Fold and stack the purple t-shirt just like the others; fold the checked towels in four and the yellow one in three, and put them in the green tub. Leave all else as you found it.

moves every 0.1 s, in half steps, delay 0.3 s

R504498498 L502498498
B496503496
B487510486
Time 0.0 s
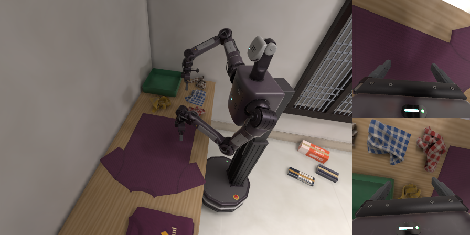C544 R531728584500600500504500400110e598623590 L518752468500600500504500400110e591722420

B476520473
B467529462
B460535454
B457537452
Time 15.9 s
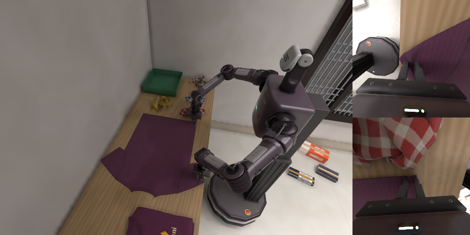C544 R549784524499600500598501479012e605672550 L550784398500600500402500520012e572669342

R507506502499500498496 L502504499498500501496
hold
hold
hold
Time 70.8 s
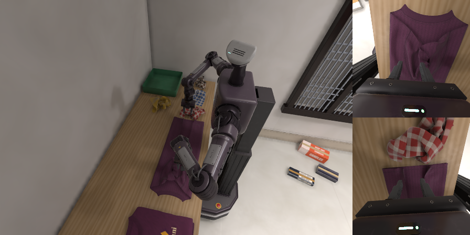C544 R534758530500600500598500479047e579662582 L521760402500600500402500521047e536668333

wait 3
E495502
E475512
E444527
E411543
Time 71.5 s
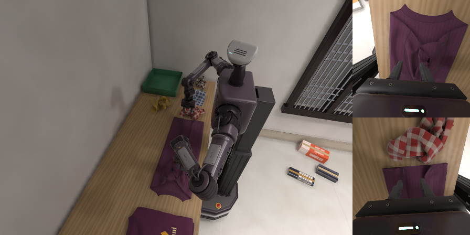C544 R534758530500600500598500479047e579662582 L521760402500600500402500521047e536668333

E385555
E372561
E376560
E395551
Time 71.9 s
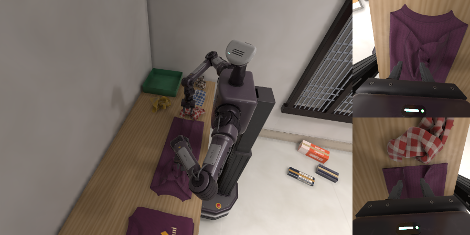C544 R534758530500600500598500479047e579662582 L521760402500600500402500521047e536668333

E427535
hold
hold
hold
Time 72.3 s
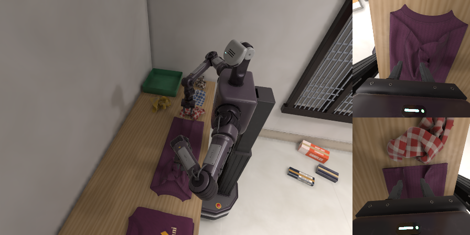C544 R534758530500600500598500479047e579662582 L521760402500600500402500521047e536668333

hold
hold
hold
hold
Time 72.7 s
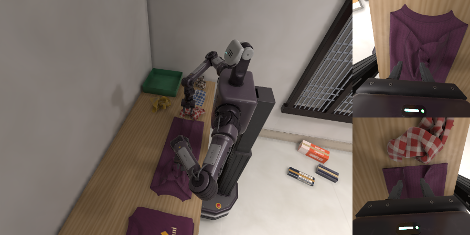C544 R534758530500600500598500479047e579662582 L521760402500600500402500521047e536668333

R500496500e494490500 L502494500e494494504
R500482500e494478500 L502482500e494482504
R500464500e496466500 L502466500e496468502
R502452498e500460500 L502454498e498460502
R504450498e500458500 L502450498e498458502
R504456500e498460500 L502456500e498462502
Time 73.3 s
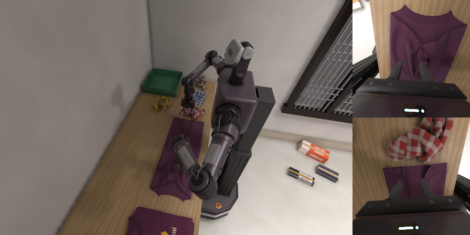C544 R534756530500600500598500479047e579658582 L521757402500600500402500521047e535664333

R502462500e498464500 L502462500e498466502
R500466500e496466500 L502466500e498468502
R502474500e496470498 L502472500e498470502
Re494478498 Le498478504
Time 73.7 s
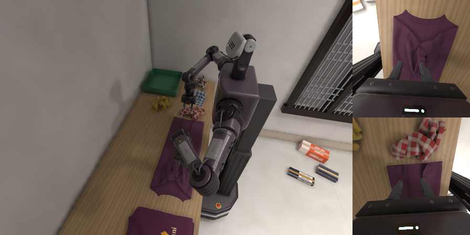C544 R534745530500600500598500479047e579649582 L521747402499600500402499521047e535655333

hold
hold
hold
R500496500
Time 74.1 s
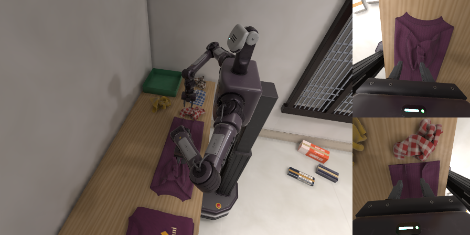C544 R534741530500600500598500479047e578644582 L521742402500600500402500521047e535650333

hold
R502498494 L500500500500496500500
R501502486500504500500 L496502500500492500500
R500506472500508500500 L490504499500484500500
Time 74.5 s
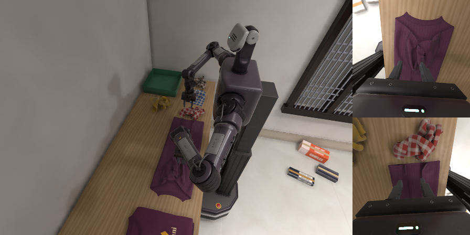C544 R534741530500600500598500479047e578644582 L521742402500600500402500521047e535650333

R500508462500510500497 L484508501500476500500
R499510450500512500497 L480512501500470500500
R499512444500514500500 L476512503500468500500
R499514442500516500500 L476512503500466500500
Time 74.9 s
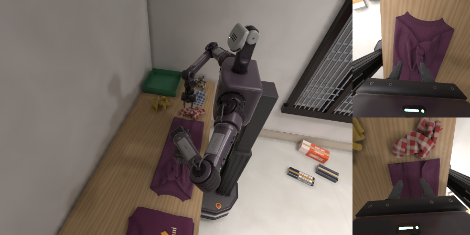C544 R534742526500600500597500475047e573646581 L519743402500600500401500511047e534651334

R499514444500516500500 L476512503500464500497
R499512444500516502500 L476512501500464500500
R499512442500516502500 L476512503500466500500
R501514442500516500500e444518463 L476512503500466502500
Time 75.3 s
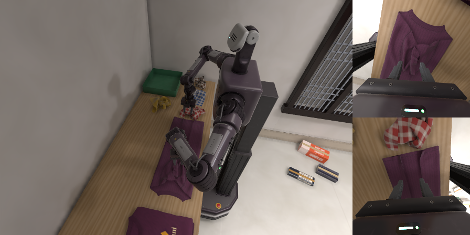C544 R533745514500600500593500464044e562652575 L514746403500600500401500486047e532653336

R499514444500516500500e436504457 L476512503500466502500
R497512444500516500500e442508455 L476512503500466500500
R499512444500514500500e452516453 L476512503500466500500
R499512444500514500500e451508449 L476510503500464500500
